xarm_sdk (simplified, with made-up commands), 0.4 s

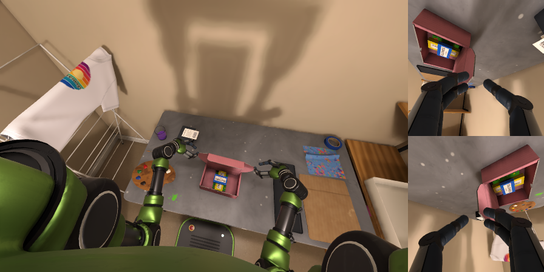R 490 -219 975, 36 61 -71, -87 50 -1, 26, tips 0 -22 145, 12 22 146, -12 21 147. L 516 157 976, 27 -65 -71, 93 38 0, 26, tips 0 22 145, 12 -21 147, -12 -21 147. Base. Camera 103 14 1785, 54 12 -83, 21 -98 0
right.set_servo_cartesian([490.2, -219.1, 975.1, -179.6, 44.9, -119.8])
right.set_gripper_position(178)
right.move_thumb(0.0, -22.1, 145.3)
right.move_index(11.5, 21.5, 146.4)
right.move_middle(-11.5, 21.3, 146.8)
left.set_servo_cartesian([516.4, 156.9, 975.5, 179.7, 44.9, 111.9])
left.set_gripper_position(172)
left.move_thumb(0.0, 21.9, 145.5)
left.move_index(11.5, -20.7, 146.7)
left.move_middle(-11.5, -20.7, 146.8)
base.move(0.0, 0.0, 0.0)

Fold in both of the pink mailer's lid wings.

right.set_servo_cartesian([490.6, -199.5, 957.0, -179.4, 44.9, -119.7])
right.set_gripper_position(179)
right.move_thumb(0.0, -22.4, 145.4)
right.move_index(11.5, 21.6, 146.4)
right.move_middle(-11.5, 21.0, 146.7)
left.set_servo_cartesian([513.7, 138.9, 957.4, 179.7, 45.0, 111.9])
left.set_gripper_position(176)
left.move_thumb(0.0, 22.5, 146.1)
left.move_index(11.5, -21.0, 146.8)
left.move_middle(-11.5, -21.1, 146.9)
base.move(-0.1, 0.1, 0.0)
